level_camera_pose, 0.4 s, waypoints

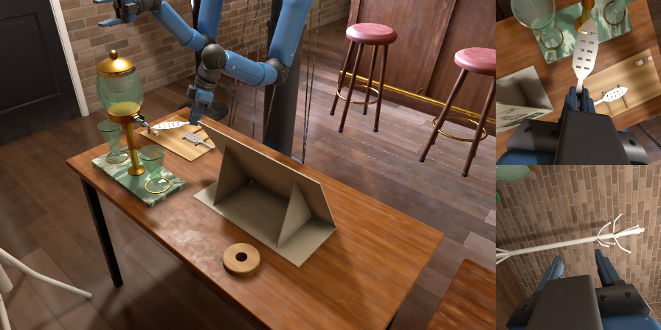R -481 342 1302, -58 0 -82, 0 -100 0, 62. L -170 625 1096, -33 94 -8, -27 -1 96, 11. Base. Camera 1551, 1 59 80, 100 -2 0
R380585575442500418500400500062 L458656524467594492473499596011 B500500500

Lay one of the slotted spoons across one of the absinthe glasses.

L451654512471594482446500584006
